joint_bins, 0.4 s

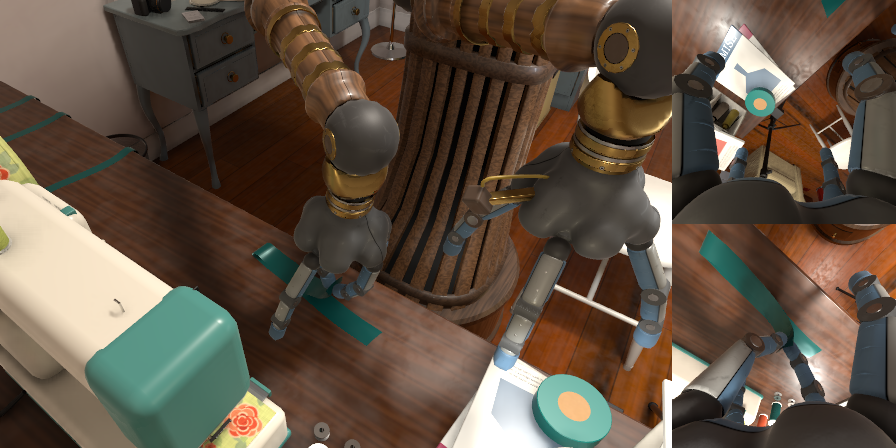R joints -4 51 -74 57 46 -88 -24, 668 110 838, -2 -14 -99, 13 98 -14, 0, tips 0 -7 179, 116 0 177, 0 12 179, -115 0 177. L joints -40 49 84 103 -51 -103 34, 628 374 983, 0 0 -100, 0 -100 0, 195, tips 0 110 179, 110 0 179, 0 -110 179, -110 0 179. Torso joints 511. Camera 1047 382 1409, -59 -42 -69, -58 81 0

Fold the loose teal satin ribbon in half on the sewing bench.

109 130 133 99 130 143 122 0 128 128 128 128 128 128 128 128 128 128 128 128 128 128 128 128 128 128 128 255 128 128 128 128 128 128 128 128 128 128 128 128 128
